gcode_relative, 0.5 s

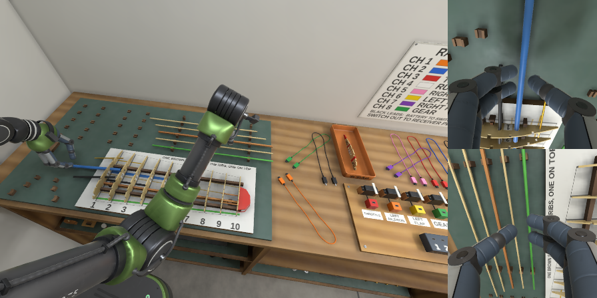R 663 -343 144, 13 3 -99, -97 -19 -13, 11, tips 0 -15 145, 12 13 146, -12 14 147. L 432 149 70, 2 -12 -99, 98 19 0, 12, tips 0 15 146, 12 -14 147, -12 -14 147. Base. Camera 224 -458 650, 59 17 -79, 33 -94 4

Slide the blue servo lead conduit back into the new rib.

T1 G91 G1 X0.0 Y0.0 Z0.0 A0.0 B0.0 C0.0 S11.3
T2 G91 G1 X0.1 Y0.1 Z-11.2 A0.0 B0.0 C0.0 S12.0
